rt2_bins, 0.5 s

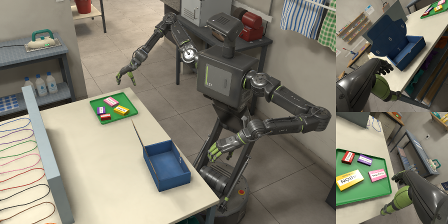R 249 -578 135, -1 0 -100, 54 -84 0, 90, tips 15 -6 125, 21 99 126, 4 99 125, -12 100 122, -27 100 105. L 426 256 160, 12 -13 -99, -70 69 -17, 66, tips 15 -6 124, 21 -88 126, 4 -87 125, -13 -88 122, -27 -89 109. Base. Camera 1345 770 1180, -60 -54 -60, -67 74 0

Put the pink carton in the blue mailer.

0 144 119 121 128 128 168 42 128 133 128 128 124 128 128 123 128 128 122 128 128 125 129 128 128 128 128 128 128 79 128 128 128 128 128 128 128 128 128 128 128 128 128 128 128 128 128 128
